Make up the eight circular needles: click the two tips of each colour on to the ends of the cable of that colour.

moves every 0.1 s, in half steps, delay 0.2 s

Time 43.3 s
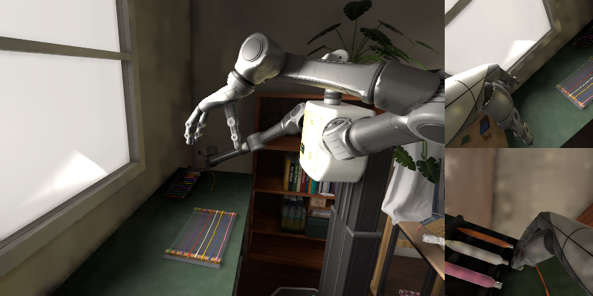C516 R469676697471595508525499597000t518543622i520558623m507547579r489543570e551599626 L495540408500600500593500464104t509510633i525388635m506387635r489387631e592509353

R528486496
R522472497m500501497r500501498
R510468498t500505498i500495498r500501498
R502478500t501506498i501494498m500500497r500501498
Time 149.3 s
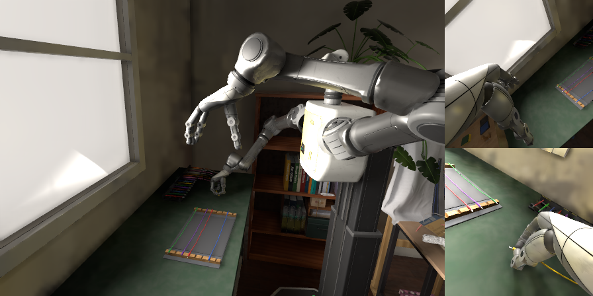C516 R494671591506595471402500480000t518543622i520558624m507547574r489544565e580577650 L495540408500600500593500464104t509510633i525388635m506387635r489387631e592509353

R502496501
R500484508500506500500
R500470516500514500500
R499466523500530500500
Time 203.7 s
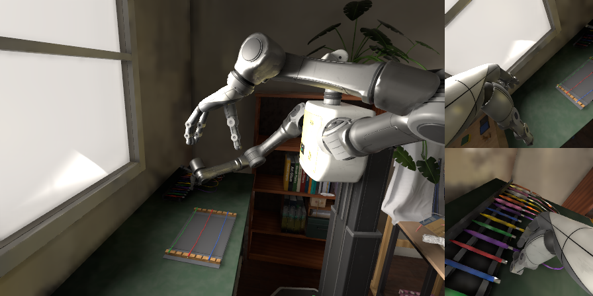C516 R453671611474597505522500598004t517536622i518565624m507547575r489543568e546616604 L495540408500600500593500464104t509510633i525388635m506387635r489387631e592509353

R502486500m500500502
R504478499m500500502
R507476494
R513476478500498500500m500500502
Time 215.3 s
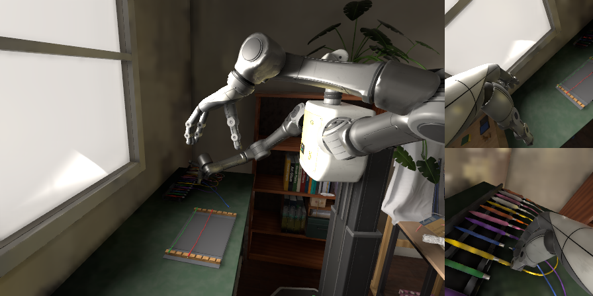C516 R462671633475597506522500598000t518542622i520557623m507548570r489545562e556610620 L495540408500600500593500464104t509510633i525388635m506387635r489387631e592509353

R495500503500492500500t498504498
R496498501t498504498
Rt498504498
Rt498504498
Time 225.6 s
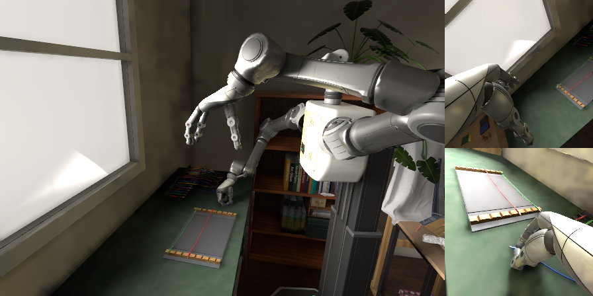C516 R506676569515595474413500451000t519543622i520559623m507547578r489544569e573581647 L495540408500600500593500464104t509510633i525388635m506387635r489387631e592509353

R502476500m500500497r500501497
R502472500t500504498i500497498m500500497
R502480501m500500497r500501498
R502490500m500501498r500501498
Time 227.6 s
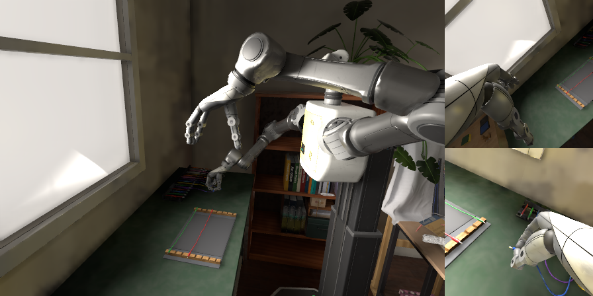C516 R486661584496596471401501517000t518543622i519558623m507549569r489546561e580587647 L495540408500600500593500464104t509510633i525388635m506387635r489387631e592509353

R471514515502564501500t501510495e477574444
R470518513504564499500t501510495e469572437
R470518511504564499500e460568431
R469518509502564500500e454562426
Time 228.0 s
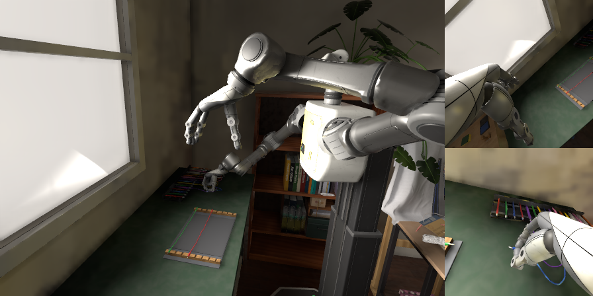C516 R478664588484596477420501560000t519544622i521559624m507549568r489546561e578602637 L495540408500600499593500464104t509510633i525388635m506387635r489387631e592509353

R469518509502564500500e449556421
R469518507504564499500e444548417
R469518507504564499500e437540414
R466514506502564500500e433528413
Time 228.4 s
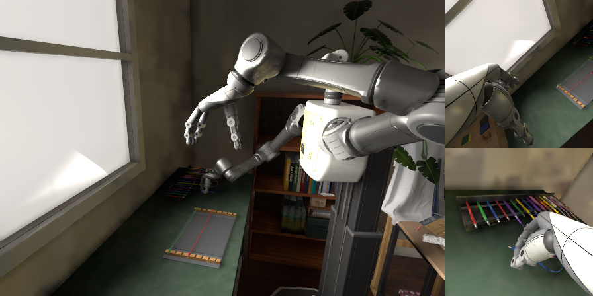C516 R471668591476596487456501590000t519544622i521559623m507549568r489546561e569615623 L495540408500600499593500464104t509510633i525388635m506387635r489387631e592509353

R464508506502562500500e429518414
R468504505502554500500e433506423
R473500506502542500500
R473498506502524500500
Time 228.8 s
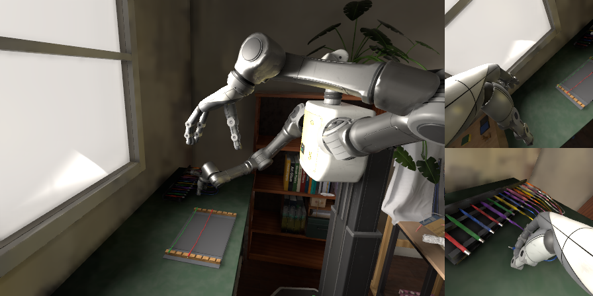C516 R463672593474596500502501600000t519544622i521559623m507549568r489546561e555621605 L495540408500600499593500464104t509510633i525388635m506387635r489387631e592509353

R475498508t501509496i500492496
R487496505500502500500t501508497i500493497
Rt501505498i500496498
Rm500500501r500500501
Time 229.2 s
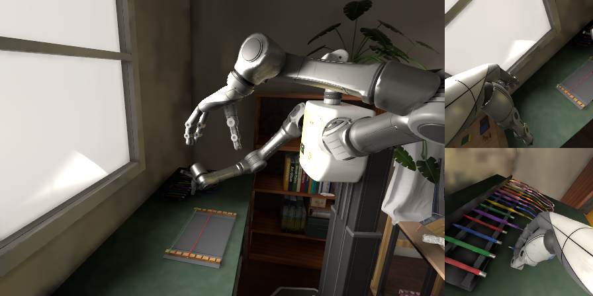C516 R456672595475597506522500598000t519544622i520558623m507549568r489546561e546620596 L495540408500600500593500464104t509510633i525388635m506387635r489387631e592509353

Rm500499502
hold
R500500502
R497500503
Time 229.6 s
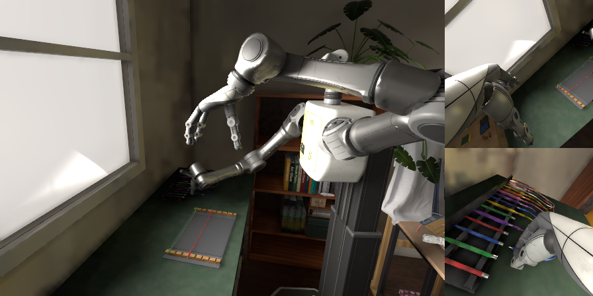C516 R456671595475597506522500598000t519544623i520559624m507548569r489546561e546620596 L495540408500600500593500464104t509510633i525388635m506387635r489387631e592509353

R492498502
R490498502500498500500
R493498504
hold
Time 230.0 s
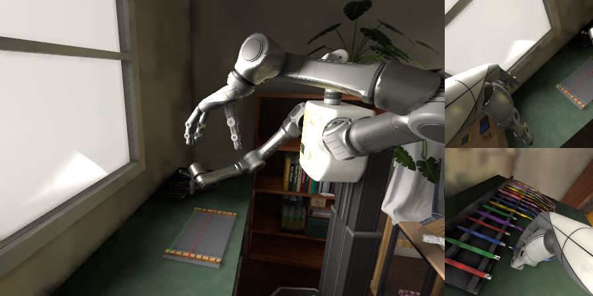C516 R454671595475597506522500598000t519544623i520559624m507548570r489546561e545619595 L495540408500600500593500464104t509510633i525388635m506387635r489387631e592509353

R500498502
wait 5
R503498503
hold
hold
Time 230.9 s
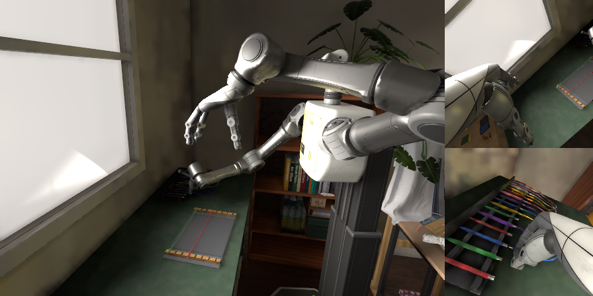C516 R453671595475597506521500598000t519544623i520559624m507548570r489546561e544619595 L495540408500600500593500464104t509510633i525388635m506387635r489387631e592509353

R502500501
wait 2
R500498500
R498498500
R494498501
R494498501
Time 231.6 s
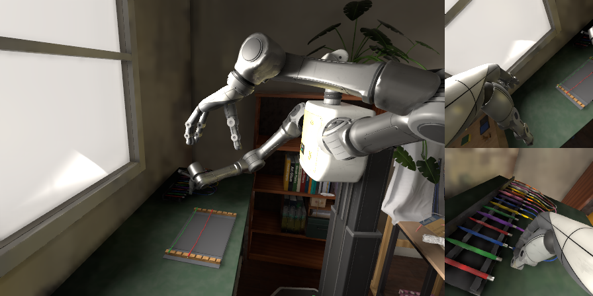C516 R453672595475597506521500598000t519544623i520559624m507548570r489546561e544619595 L495540408500600500593500464104t509510633i525388635m506387635r489387631e592509353

hold
R499498502
Rr500499501
hold
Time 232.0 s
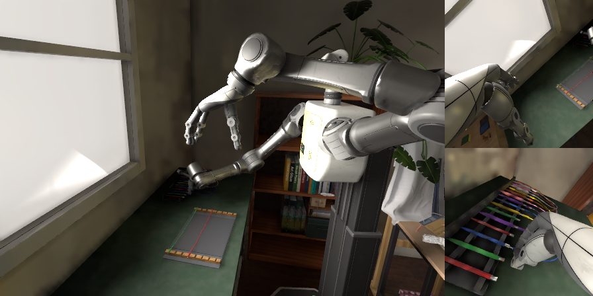C516 R452672595475597506521500598000t519544623i520559624m507548570r489546561e543618594 L495540408500600500593500464104t509510633i525388635m506387635r489387631e592509353

Rt502508497i501493497
Rt502515493i502486493m500500501
R497498503t504524487i505478486
R495498503t505529483i506474481m500501499r500501499
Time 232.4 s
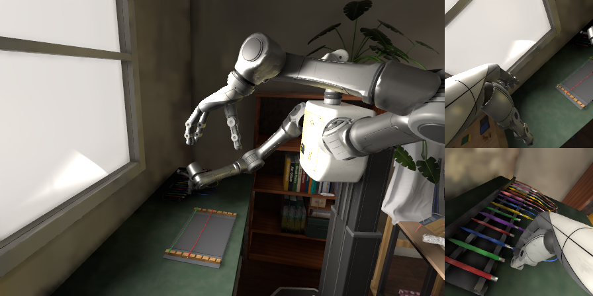C516 R452671595475597506521500598000t519544623i520559624m507548570r489545562e543618594 L495540408500600500593500464104t509510633i525388635m506387635r489387631e592509353

R493498504t505531481i507473479
R489500505t505531481i507472479m500501498r500501498
R486500503t505531481
R482498504t505531481
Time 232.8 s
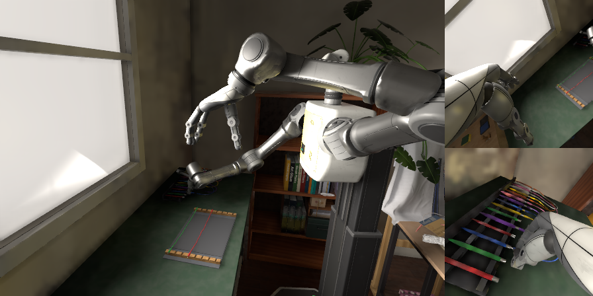C516 R451671595475597506521499598000t519544623i519558624m507549569r489546561e542618594 L495540408500600500593500464104t509510633i525388635m506387635r489387631e592509353

R483500506t505531481
Rt504531481
R488496503t504531481
Rt504531481
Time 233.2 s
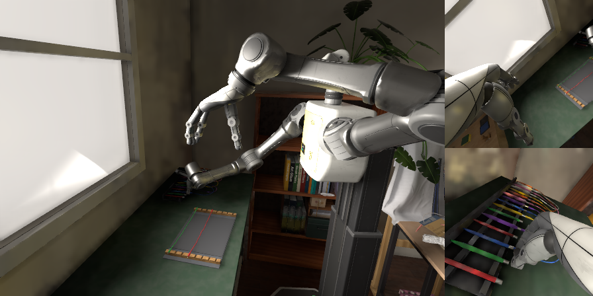C516 R450672596476597506521499598000t519544623i519558624m507549568r489546560e541617593 L496540408500600500593500464104t509510633i525388635m506387635r489387631e592509353

Rt504531481
R490498502t504531481
R498498500t504531481
R506498499t503524487i505478485
Rt501509497i502492496
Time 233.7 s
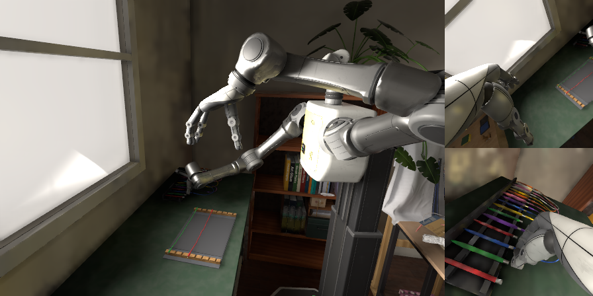C516 R450671596475597506521499598000t519544623i519558624m507549568r489546560e541617593 L495540408500600500593500464104t509510633i525388635m506387635r489387631e592510353

R506498501t500499500i500501500
hold
Rt500498500i499501500
R502500502i500501500
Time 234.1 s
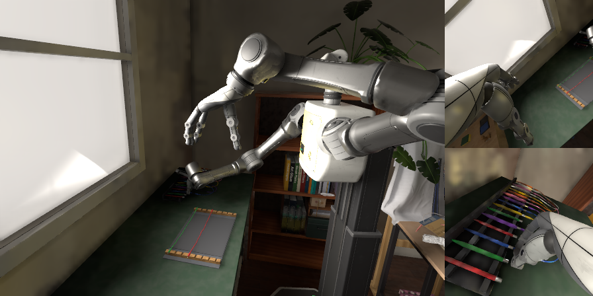C516 R450671595475597506521500598000t518544623i520559624m507549568r489546560e541618594 L495540408500600500593500464104t509510633i525388635m506387635r489387631e592509353

Rt500497500i500503500
Rt499493500i499506500m500498503r500498504
Rt499494499i499505500m499499506r500499506
Rm499500506r500499506
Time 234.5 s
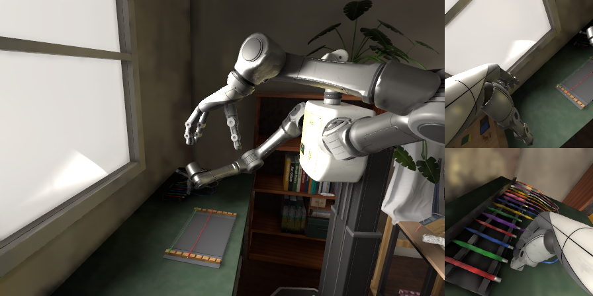C516 R450671595475597506521500598000t518541623i519561624m507549568r489546560e542618594 L495540408500600500593500464104t509510633i525388635m506387635r489387631e592509353

Rm500500507r500499506
Rm500500502r500499505
R502496501m500500502r500499504
R502488501m500500502
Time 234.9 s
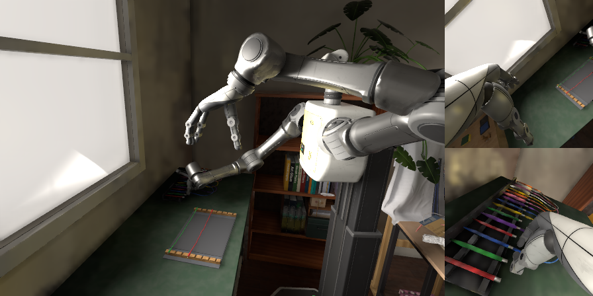C516 R451671595475597506521500598004t517536622i518566624m507547576r489544568e542618594 L495540408500600500593500464104t509510633i525388635m506387635r489387631e592509353

R502480501
R505476497m500500502e496494507
R509474486500498500500m500500502e497496507
R512470456500488500500e502502500
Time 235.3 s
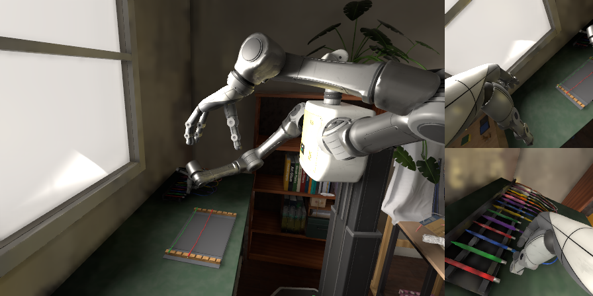C516 R451669595475597506521500598004t517536622i518566624m507547578r489544571e542617594 L495540408500600500593500464104t509510633i525388635m506387635r489387631e592509353

R515470423500476500500e506508492
R513474398500462502500e506508490
R508478385499452502500e504506491
R505484380499446502500e499504488
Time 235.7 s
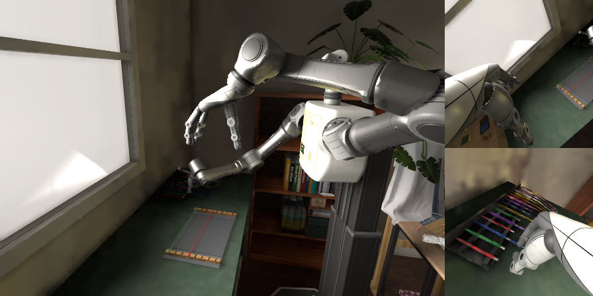C516 R453662582474596503508499600004t517536622i518566624m507547580r489544571e543618595 L495540408500600500593500464104t509510633i525388635m506387635r489387631e592509353

R501488379499446502500e492502483
R500492377499446502500e487498480
R498496377497446503500e483496479
R496496378496446501500e480494476
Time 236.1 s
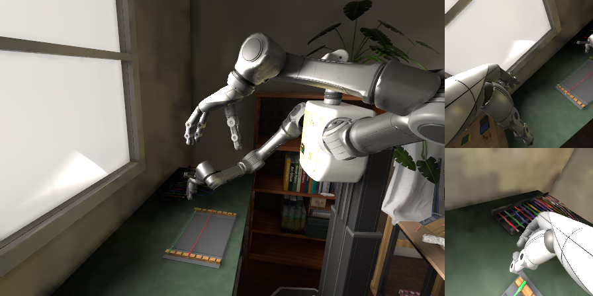C516 R454659555473596492469499595004t517536622i518566624m507547580r489544571e543619592 L495540408500600500593500464104t509510633i525388635m506387635r489387631e592509353

R496498378496446501500e475492473
R496500376497446503500e474490469
R494502376497446503500e472486466
R494504378496446501500e469484464
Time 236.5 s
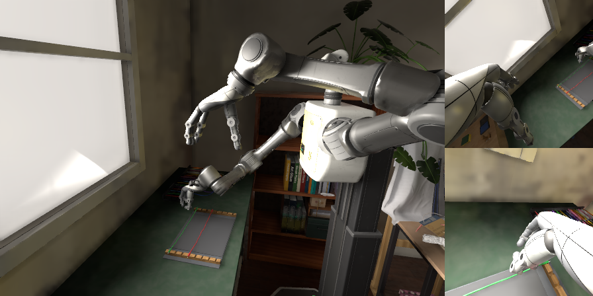C516 R453659527478596481434500575004t517536622i518566624m507547580r489544571e539618587 L495540408500600500593500464104t509510633i525388635m506387635r489387631e592509353

R494506378496446501500e468484460
R494508378494446501500e469482454
R493510381494448501500e469480448
R497512396496464501500e476484440
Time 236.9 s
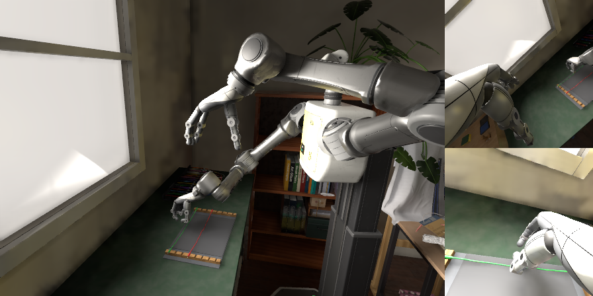C516 R452661500487595473410500543004t517536622i518566624m507547580r489544571e532615578 L495540408500600500593500464104t509510633i525388635m506387635r489387631e592510353

R497512417498482500500e484490438
R499508441
R500506463
R501502485499500502500
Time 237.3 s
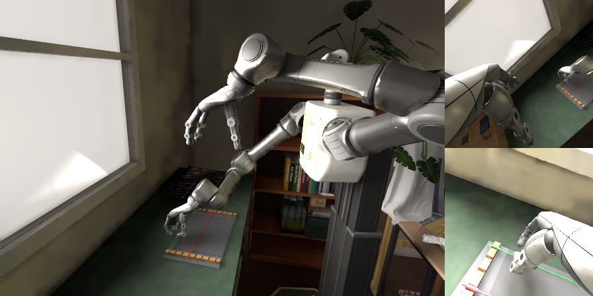C516 R451664478494595469402500522004t517536622i518566624m507547580r489544571e527612566 L495540408500600500593500464104t509510633i525388635m506387635r489387631e592509353

hold
R501498504498500500500
hold
R500500498
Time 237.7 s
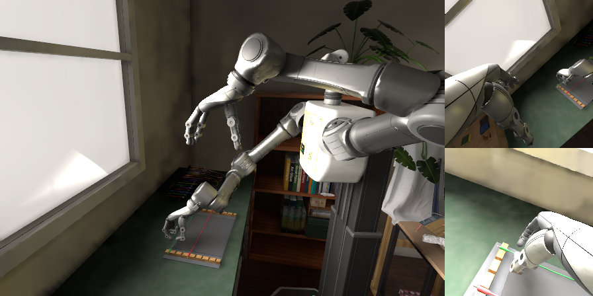C516 R451665475493595469402500521004t517536622i518566624m507547580r489544571e527612561 L495540408500600500593500464104t509510633i525388635m506387635r489387631e592509353

R490512482502500500500
R482524465
R486526466502502500500
R493522479502504501500
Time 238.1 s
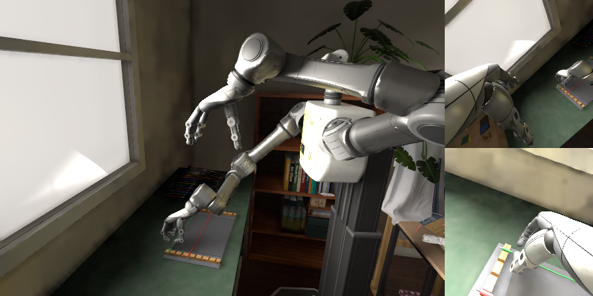C516 R449667472494595469402500521004t517536622i518566624m507547580r489544571e527612559 L495540408500600500593500464104t509510633i525388635m506387635r489387631e592509353

R499516494502502501500
R502512501
R503506503
hold
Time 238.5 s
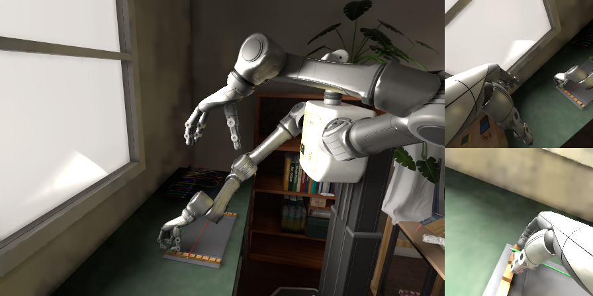C516 R447672468493595471403500523004t517536622i518566624m507547580r489544571e527611550 L495540408500600500593500464104t509510633i525388635m506387635r489387631e592509353

hold
Rt500501501i500499501
Rt500504501i500496501
hold
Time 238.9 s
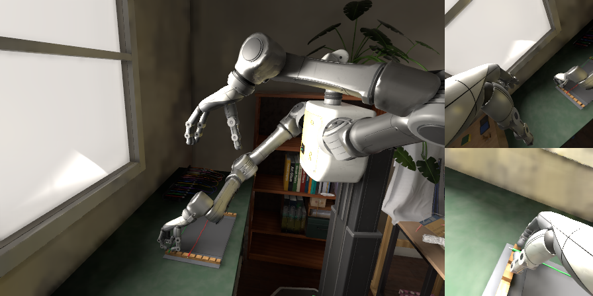C516 R447672468493595471403500523004t517536622i519565623m507547580r489544571e527611549 L495540408500600500593500464104t509510633i525388635m506387635r489387631e592509353

Rt501505500i501495500
Rt501505500i501495500
Rt501505500
Rt500499500i500496500
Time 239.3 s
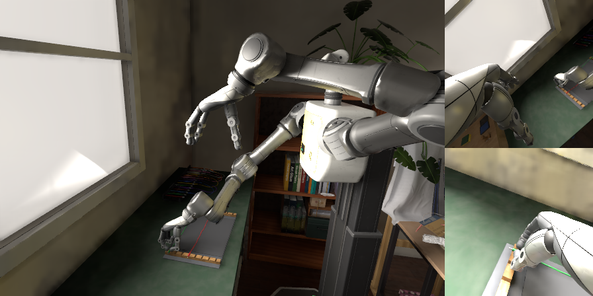C516 R448672468493595471403500523000t518541622i519560623m507547580r489544571e527611549 L495540408500600500593500464104t509510633i525388635m506387635r489387631e592510353

Rt500502499i500498499
Rt501506498i501495497m500500498r500500498
Rt501510496i501493495m500500496r500500497
Rt501510497i501492496r500500497
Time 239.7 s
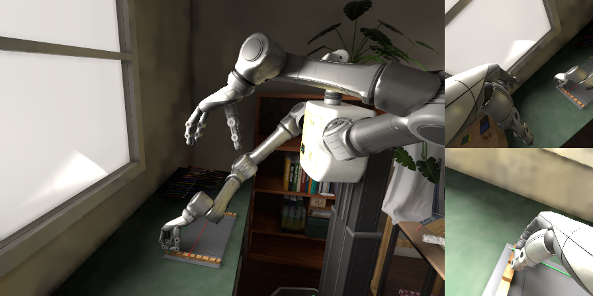C516 R447672468493595471403500523000t518541622i520558623m507547580r489544571e527611549 L495540408500600500593500464104t509510633i525388635m506387635r489387631e592510353

R503494503t501510497m500500497r500500497
R505486503t501510497m500500497r500500497
R510488500t501508497i502493496m500500497r500500497e495494503
R516498498t500505498i501495497
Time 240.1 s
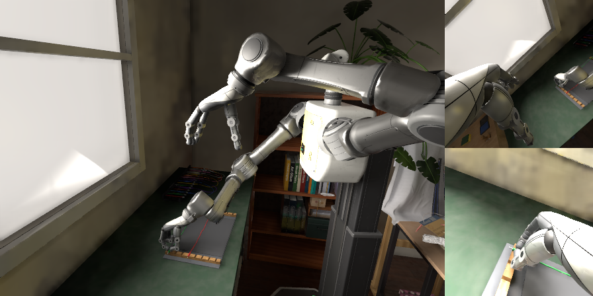C516 R448671468493595471403500523000t518542622i519559624m507547575r489544567e527611550 L495540408500600500593500464104t509510633i525388635m506387635r489387631e592510353

R512506499t500501499i500498499m500500501r500500501
R504510501t500499500i499500500m500500502r500500502
R502508501i500501500
R502504501t500498501i500502501
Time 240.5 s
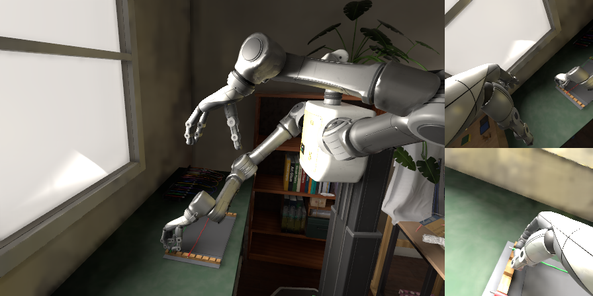C516 R450671467493595471403500523000t518542622i519558623m507547574r489544566e527611551 L495540408500600500593500464104t509510633i525388635m506387635r489387631e592509353

Rt500501500i500500501m499500506r500500504
Rt500503499i500497499m499500504r500500503
Rt500504499i500496499m500500501r500501500
R500496502t500504499m500500497r500501497
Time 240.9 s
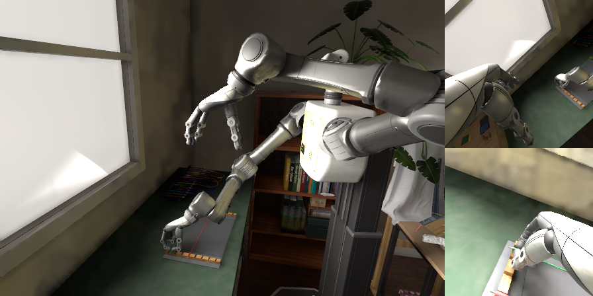C516 R450672467493595471403500523000t518542622i520559623m507547578r489543569e527612550 L495540408500600500593500464104t509510633i525388635m506387635r489387631e592509353

R502486501t500504499m500500497
R502474501t501505498i501496498m500500497r500500498
R502470501t500506498i501495498m500500497r500500498
R502478501t500507497i501494497m500500497r500500497
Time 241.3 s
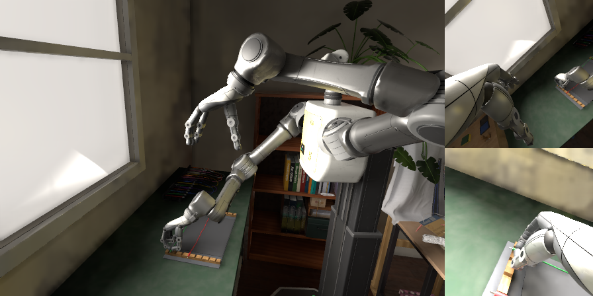C516 R450670467493595471403500523000t518542622i519558623m507547576r489545567e527611551 L495540408500600500593500464104t509510633i525388635m506387635r489387631e592509353

Rt500504498i500496498m500500497
Rm500501497r500501498
Rr500501498
hold
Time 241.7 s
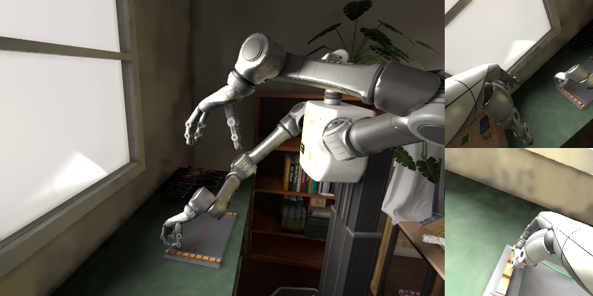C516 R450667467493595471403500523000t518542622i519558623m507547572r489545564e526611552 L495540408500600500593500464104t509510633i525388635m506387635r489387631e592509353

R500496502
R493478504
R481454506
R470430511499500502500e471468509
R458410514496500507500e465460516
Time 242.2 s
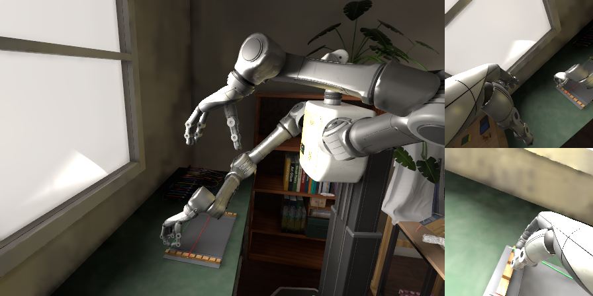C516 R449665468493595471403500523000t518542622i519558623m507548570r489546562e526610552 L495540408500600500593500464104t509510633i525388635m506387635r489387631e592509353

R452396515494500512500e467458518
R449388518493500514500e468458520
R448386522491500514500e470458521
R447386527493500516500t501505498e472456521
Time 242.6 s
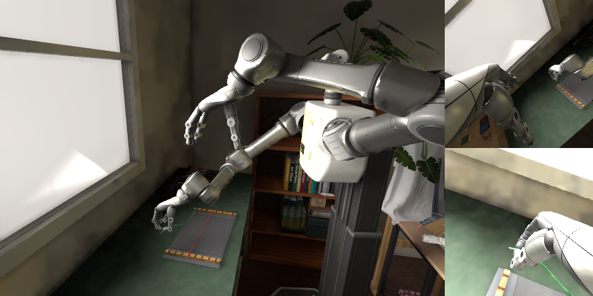C516 R440647470488594468403496523000t518542622i519558623m507548570r489546562e519603556 L495540408500600500593500464104t509510633i525388635m506387635r489387631e592509353

R448388533493500516500e472456523
R452392540493500516500e476458528
R454402558495500515500e481462541
R460416577497500513500e488468554
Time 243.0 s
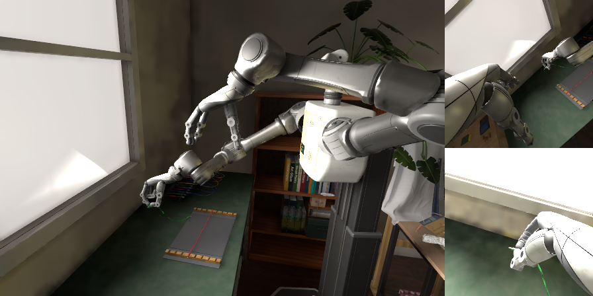C516 R427622475478590463404486523000t518542622i519558623m507548570r489546562e513593561 L495540408500600500593500464104t509510633i525388635m506387635r489387631e592509353

R475442598500502510500e498478572
R492468617501502506500e512492588
R506494626502504501500t501506498i501496498e524504593
R517506625502508500500t501507498i501495498m500500499r500501499e531508591
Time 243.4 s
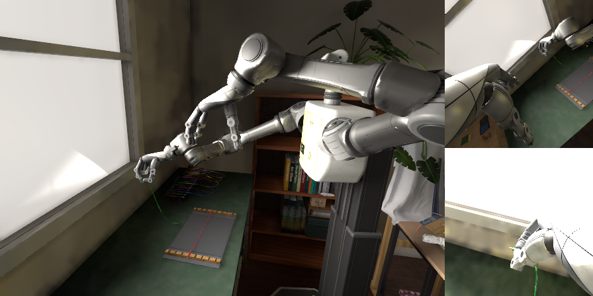C516 R418604491469587462406477524000t518542622i519558623m507548570r489546562e510586574 L495540408500600500593500464104t509510633i525388635m506387635r489387631e592509353

R524514624501520498500t501508497i501494497m500501498e536516578
R528518623497532497500t501509496i501493496e539524563
R532520622497540495500t501509496i502491495r500500499e541526552
R534520621497542495500t501510496m500500499e540522548
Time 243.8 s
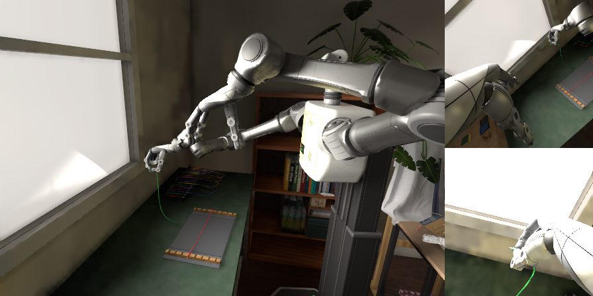C516 R421605518466588466408477531000t518543622i520558623m507548569r489546561e517588595 L495540408500600500593500464104t509510633i525388635m506387635r489387631e593509354

R534520621497542495500t501510496e541520544
R534522621497542495500t501510496e540520540
R536526621497544495500t501510496e540518538
R538528621497544495500e541516536
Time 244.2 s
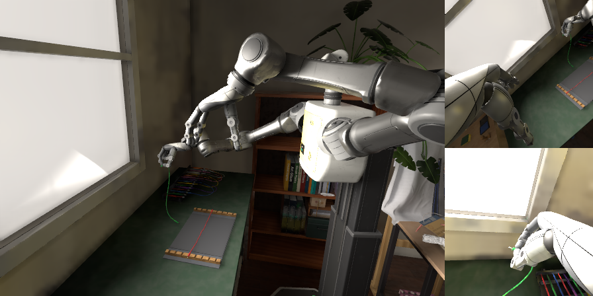C516 R427609545460588474421481558000t518543622i520558623m507549568r489546561e527593607 L495540408500600500593500464104t509510633i525388635m506387635r489387631e593509354

R540528618497542495500e541516534
R541532616496542493500e540516530
R543538615496544493500e539516526
R546542612496544493500e540516522
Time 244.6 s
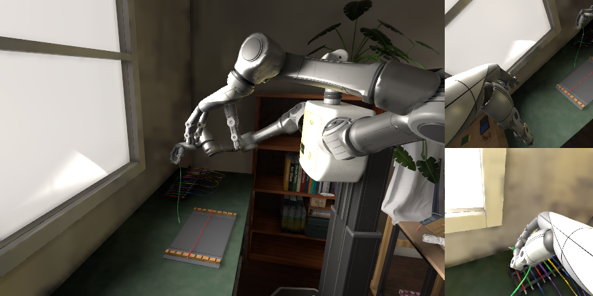C516 R435615572456588484442486580000t518543622i520558623m507549568r489546561e537597616 L495540408500600500593500464104t509510633i525388635m506387635r489387631e593509354

R549552606496544491500e539520518
R552562599495544489500e537522510
R555574586495542489500e533528501
R557588571495542487500e529534491
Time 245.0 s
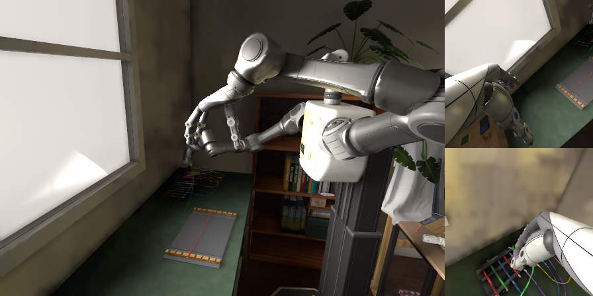C516 R445624596458590494469492595000t518543622i520558623m507549568r489546561e547601622 L495540408500600500593500464104t509510633i525388635m506387635r489387631e592509353

R555602551494544485500e519540477
R551610535492544483500e510542465
R540618524494538485500e505540458
R526618516497530488500e498536455
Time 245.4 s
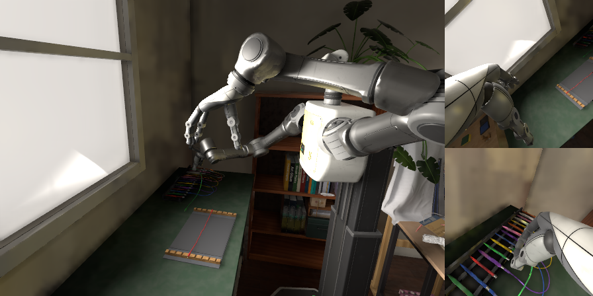C516 R456643612466594502500498600000t518543622i520558623m507549568r489546561e554608621 L495540408500600500593500464104t509510633i525388635m506387635r489387631e592509353

R509594512499518494500e492524465
R492562510
R485530507
R489512505
